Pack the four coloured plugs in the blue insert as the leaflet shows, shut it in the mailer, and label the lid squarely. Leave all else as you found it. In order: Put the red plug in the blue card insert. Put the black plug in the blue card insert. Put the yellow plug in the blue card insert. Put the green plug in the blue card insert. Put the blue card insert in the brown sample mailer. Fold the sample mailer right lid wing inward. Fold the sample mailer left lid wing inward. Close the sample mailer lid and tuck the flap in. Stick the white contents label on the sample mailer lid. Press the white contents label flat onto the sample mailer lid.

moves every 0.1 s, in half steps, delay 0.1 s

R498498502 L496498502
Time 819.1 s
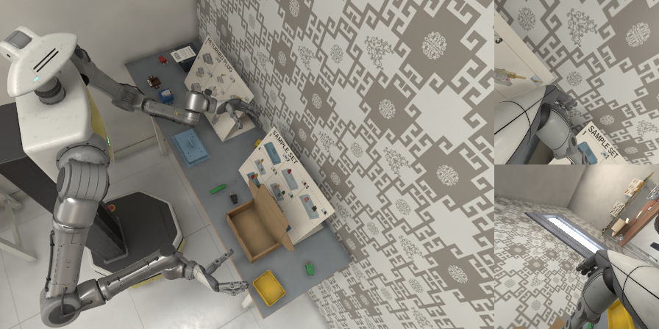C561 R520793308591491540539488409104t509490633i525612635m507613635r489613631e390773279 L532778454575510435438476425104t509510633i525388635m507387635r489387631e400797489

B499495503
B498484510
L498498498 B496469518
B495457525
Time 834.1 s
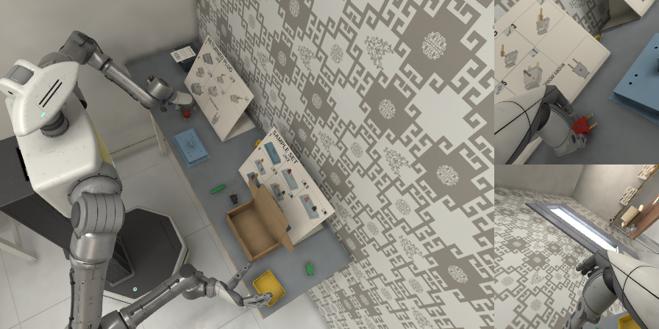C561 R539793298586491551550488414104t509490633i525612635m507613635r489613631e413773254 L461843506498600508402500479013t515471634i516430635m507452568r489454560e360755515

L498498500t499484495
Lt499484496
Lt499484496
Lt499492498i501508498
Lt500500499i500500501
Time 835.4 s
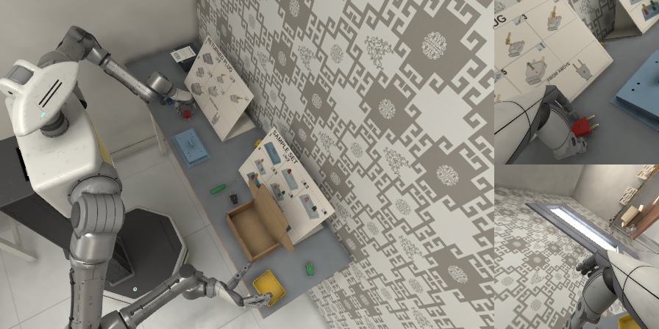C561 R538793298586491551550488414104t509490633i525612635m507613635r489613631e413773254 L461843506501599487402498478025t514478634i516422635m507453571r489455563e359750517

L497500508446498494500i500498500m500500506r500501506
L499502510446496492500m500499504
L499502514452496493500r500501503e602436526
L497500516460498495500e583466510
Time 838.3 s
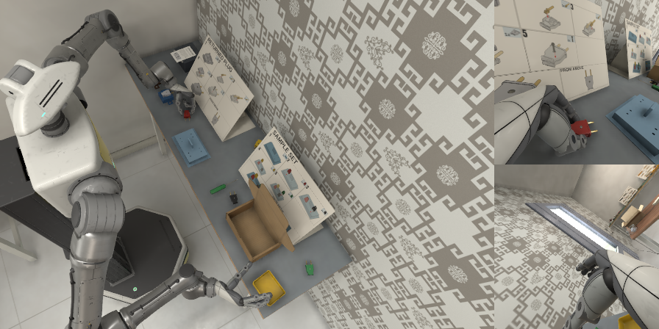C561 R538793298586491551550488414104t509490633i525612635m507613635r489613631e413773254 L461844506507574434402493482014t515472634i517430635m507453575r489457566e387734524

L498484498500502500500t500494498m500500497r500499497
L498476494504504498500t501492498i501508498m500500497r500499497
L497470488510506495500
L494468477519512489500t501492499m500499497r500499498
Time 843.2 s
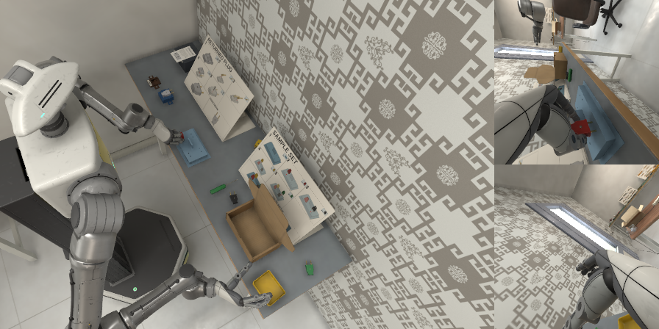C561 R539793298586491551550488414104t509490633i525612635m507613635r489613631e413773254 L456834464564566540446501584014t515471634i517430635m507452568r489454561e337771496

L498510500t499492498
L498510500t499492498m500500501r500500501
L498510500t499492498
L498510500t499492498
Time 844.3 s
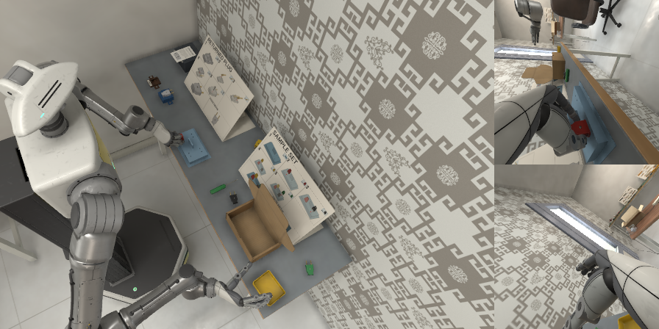C561 R538793298586491551550488414104t509490633i525612635m507613635r489613631e413773254 L456837463564565540446501584014t515472634i516431635m507452568r489454560e336773493

R496494524494490496500 Lt500482495
R495492542490484493500e497508508 Lt500482495i502516495
R492492558489480491500e497514514 Lt500482495
R487492575485474491500e497516516 Lt500482496
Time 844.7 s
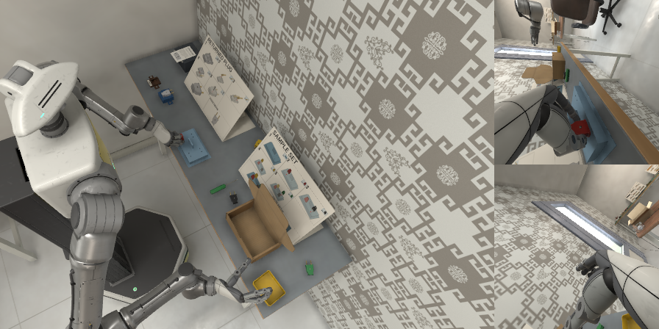C561 R538792303582491556555484418104t509490633i525612635m507613635r489613631e413774255 L456837463564565540446501584014t515471634i517431635m507452568r489454560e336773493

R481492591481468489500e499518518 Lt500482496
R474492604477464488500e499520520 Lt500482495
R467496616471460488500e498522522 Lt500482495
R459502623467458486500e500522524 Lt500482495
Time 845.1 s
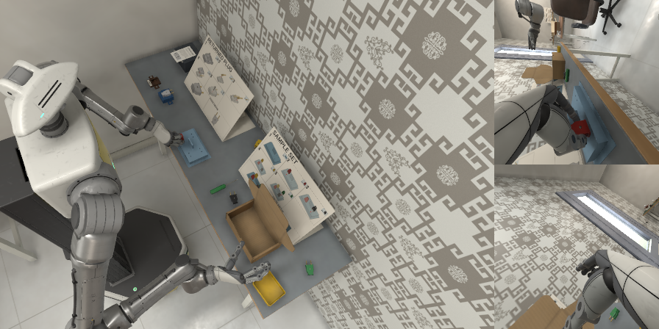C561 R534791322567494574569469434104t509490633i525612635m507613635r489613631e413778259 L456837463564565540446501584014t515472634i516431635m507452568r489454560e336773493

R451508629463456487500e502524526 Lt500482495
R444516632459456487500e502524528 Lt500482495
R439522628457458487500e504524528 Lt500482495
R437530622453462489500e506522529 Lt500482495
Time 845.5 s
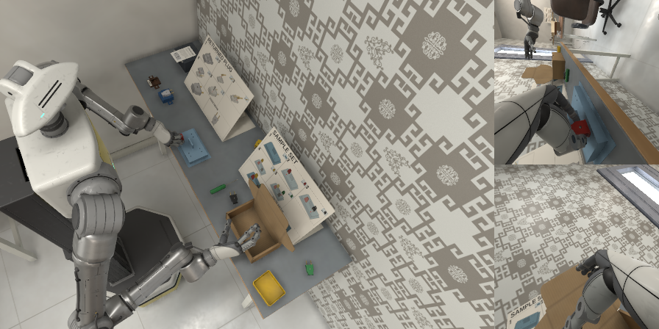C561 R523793349542511590580449469104t509490633i525612635m507613635r489613631e412783265 L456837463564565540446501584014t515471634i516431635m507452568r489454560e336773493

R438534612449466488500e506522529 Lt500482495
R441534600449472486500 Lt500482495
R447534588449478486500 Lt500482495
R456530575449484484500e508522531 Lt500482495
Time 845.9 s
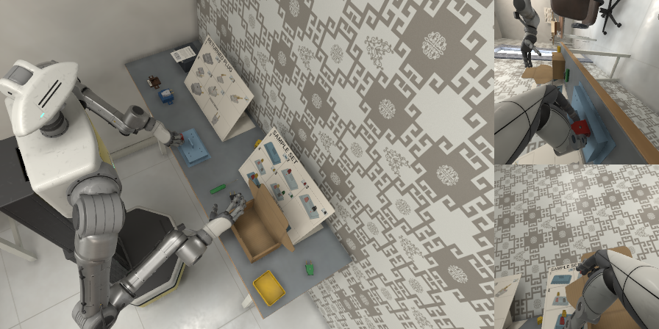C561 R510801373523541588578438508104t509490633i525612635m507613635r489613631e412789273 L456837463564565540446501584014t515471634i516431635m507452568r489454560e336773493

R464526560449490484500e510520529 Lt500482495
R472520548453496483500e508518529 Lt500482495
R481508537459502481500e506516531 Lt500482495
R488500529463506481500e506514529 Lt500482495
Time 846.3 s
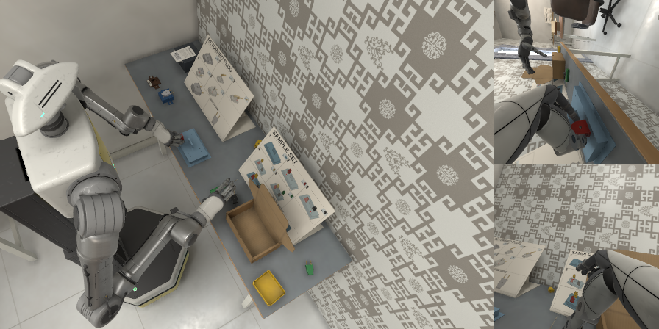C561 R502808386523568570569438537104t509490633i525612635m507613635r489613631e413793280 L456837464564565540446501584013t515471634i516431635m507452568r489454560e336773493

R492494522467508482500e506514527 Lt500482495
R497490514473510482500e504512522 Lt500482495
R499486508479510482500e503510520 Lt500482495
R500484506485510485500e503508518 Lt500482495
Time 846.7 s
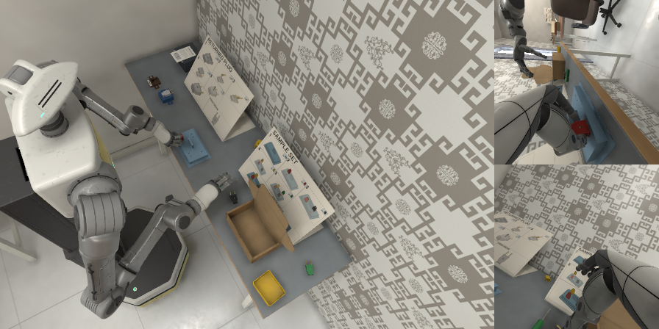C561 R501808390537578550563439548104t509490633i525612635m507613635r489613631e413796286 L456837464564565540446501584013t515471634i516431635m507452568r489454560e336773493

R500484504489508489500e503506514 Lt500482495
R500488502492506493500e501504510 Lt499482495
R500492500494504496500e502502506 Lt499482495
Re500500502 Lt499482495
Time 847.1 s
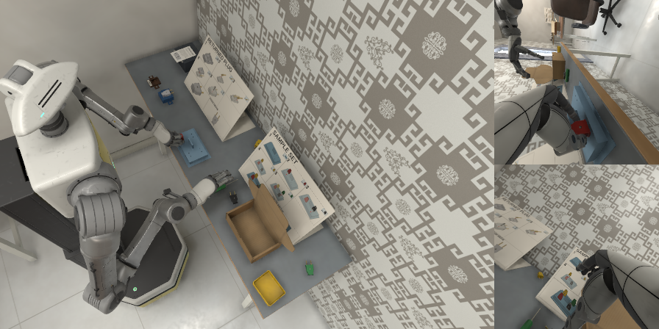C561 R501805391546579540561439550104t509490633i525612635m507613635r489613631e414797289 L456837464564565540446501584013t515471634i516431635m507452568r489454560e336773493

Lt499482495
Lt499482495
Lt499482495
Lt499482495
Lt499482495
R498498498 Lt499482495
Lt499482495
Lt499482495
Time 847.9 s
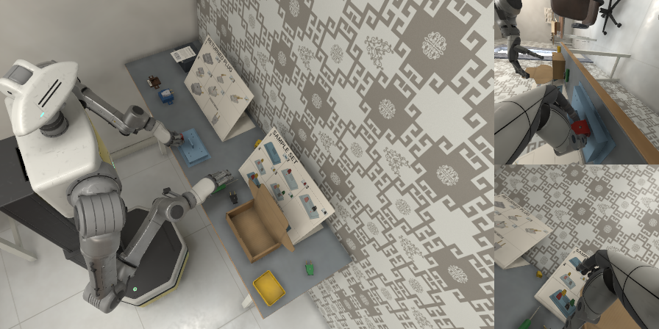C561 R501805391547579539561439550104t509490633i525612635m507613635r489613631e414797289 L456837464564565540446501584013t515471634i516431635m507452568r489454560e336773493

Lt499482495
Lt499482495
Lt499482495
Rm500499500 Lt499482495
Ri498500500m499487501r500493501 Lt499482495
Ri495500500m498454486r499465497 Lt499482495
Ri493500500m499443464r500435471 Lt499482495
Ri494500499m501454451r500443448 Lt499482495
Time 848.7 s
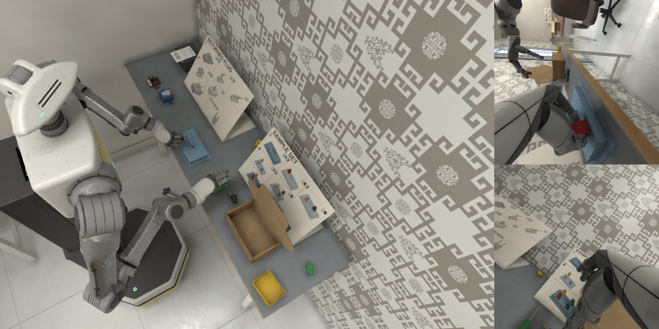C561 R501805391547579539561439550090t509490633i521612635m505579629r488589631e414797289 L456837464564565540446501584013t515471634i516431635m507452568r489454560e336773493

Rm502480464r503470447 Lt499482495
Rm501494484r501494473 Lt499482495
Rm501498493r501499492 Lt499482495
Rm500499495r500500495 Lt499482495
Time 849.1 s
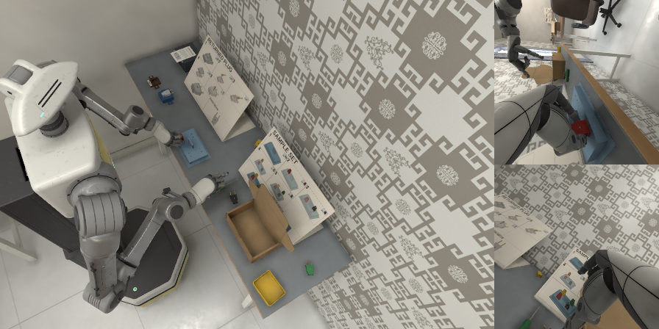C561 R501805391547579539561439550072t509490633i517608636m507547585r489543576e414797289 L456837464564565540446501584013t515471634i516431635m507452568r489454560e336773493

Rm500500496 L500498498t499482495
Lt499482495
Lt499482495
Lt499482495
